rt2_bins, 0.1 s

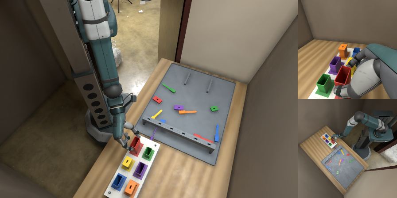R 47 -620 130, 47 -51 -72, -74 -68 -1, 27, tips 15 18 124, 15 76 126, 6 43 70. Base. Camera 6 -902 828, 20 55 -81, 94 -35 0

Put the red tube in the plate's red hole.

0 128 128 128 128 128 128 223 128 128 128 128 128 128 128 128 128 128 128 128
